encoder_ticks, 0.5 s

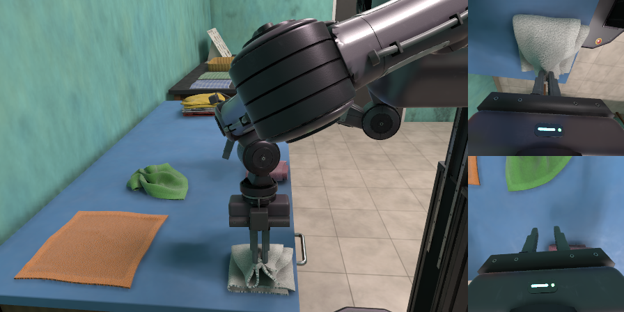R joints -7 -5 8 114 -4 -86 -8, 475 -248 865, 35 2 -94, 5 -100 -1, 32. L joints 76 38 -109 110 -76 -22 76, 354 176 829, -1 15 -99, -100 -5 1, 8. Torso joints 783. Base. Camera 324 715 1285, 12 -91 -41, -99 -12 -4
1965,1987,2139,3340,2004,1074,1953,32,2908,2485,811,3303,1182,1797,2908,8,783,0,0,2048

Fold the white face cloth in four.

1965,1987,2139,3340,2004,1074,1953,32,2892,2536,813,3311,1246,1793,2843,7,783,0,0,2048
